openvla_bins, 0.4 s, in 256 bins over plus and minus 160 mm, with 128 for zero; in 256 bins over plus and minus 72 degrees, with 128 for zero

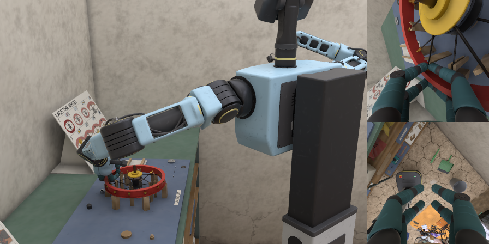R 409 -139 1588, 2 95 30, 80 -19 56, 13, tips 19 -14 131, 19 15 131, -19 15 131, -19 -14 131. L -260 186 1427, 16 45 88, -15 89 -43, 0, tips 18 8 130, 19 -7 130, -19 -5 129, -19 5 129. Base. Camera 683, -2 -95 -30

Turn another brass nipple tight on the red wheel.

128 128 128 128 128 128 29 128 128 128 128 128 128 128 128 128 128 128 128 128 125 129 109 131 146 0 128 128 128 128 128 128 128 128 128 128 128 128 128 128 128
